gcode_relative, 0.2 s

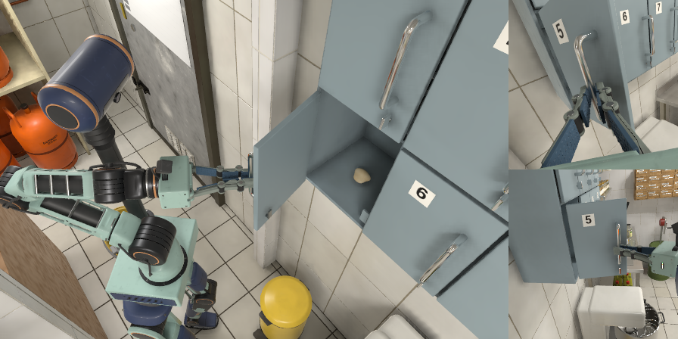R 299 22 1519, 97 23 -8, 23 -97 -1, 11. Camera 365 -442 2151, -7 61 -79, 99 11 0

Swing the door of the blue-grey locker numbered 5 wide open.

G91 G1 X-8.5 Y10.2 Z0.1 A0.0 B0.1 C-0.2 S0.0
